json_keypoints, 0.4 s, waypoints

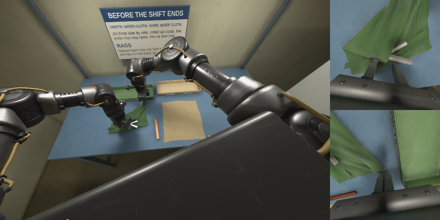R 604 -78 41, 0 0 -100, 96 -30 0, 2. L 473 85 33, 0 0 -100, -69 -73 0, 40. Base. Head -23 57. Camera 114 -27 670, 50 -21 -84, -39 -92 0
{"right": {"points": [604.1, -77.8, 161.5, 593.9, -74.8, 41.4, 614.8, -81.2, 41.5]}, "left": {"points": [473.4, 85.1, 152.9, 452.8, 63.3, 32.9, 494.1, 107.2, 32.9]}, "base": [0.0, 0.0, 0.000], "head": [-0.401, 1.001]}

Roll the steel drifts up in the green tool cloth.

{"right": {"points": [604.0, -77.6, 161.5, 594.9, -75.0, 41.4, 614.0, -80.9, 41.5]}, "left": {"points": [473.4, 85.0, 151.1, 455.5, 65.9, 31.1, 491.4, 103.9, 31.1]}, "head": [-0.399, 1.001]}
